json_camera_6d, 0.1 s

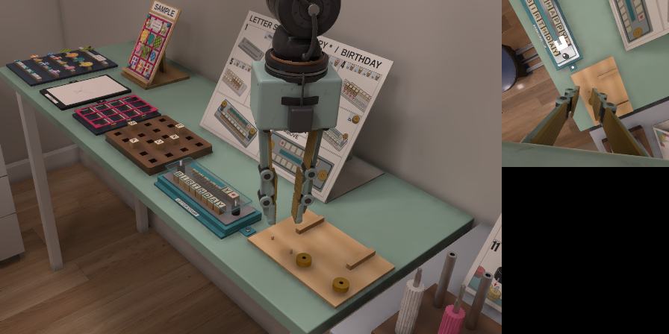R 55 66 899, -4 86 52, 99 -4 13, 32. Camera 615, 4 -86 -52
{"arm": {"position": [0.055, 0.066, 0.899], "rotation": [-0.133, -0.516, 0.846, 0.990, -0.038, 0.133], "gripper": 0.032}}

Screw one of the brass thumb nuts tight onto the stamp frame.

{"arm": {"position": [0.070, 0.083, 0.889], "rotation": [-0.408, -0.484, 0.774, 0.912, -0.182, 0.367], "gripper": 0.032}}
